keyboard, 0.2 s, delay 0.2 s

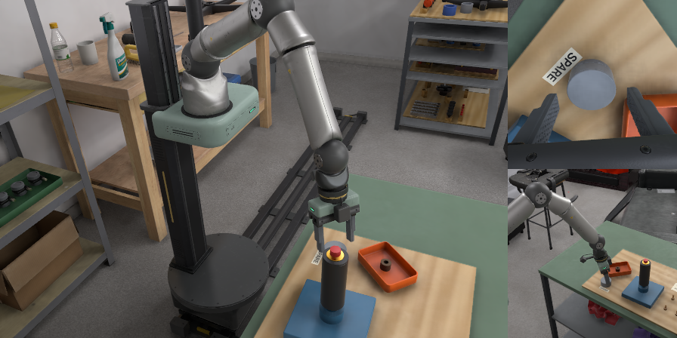R 159 737 799, 7 99 -16, 91 0 40, 72. Base. Camera 801, -3 54 84, 100 5 0

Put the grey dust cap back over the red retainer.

> f16
